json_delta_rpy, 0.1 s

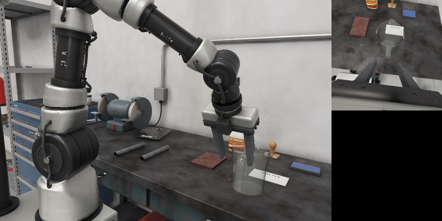R 352 -292 154, 49 -1 -87, -2 -100 0, 70. Camera -264 -502 397, 79 59 -19, 60 -80 3

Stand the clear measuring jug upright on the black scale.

{"arm": {"position": {"x": 7.2, "y": -0.5, "z": -12.3}}}
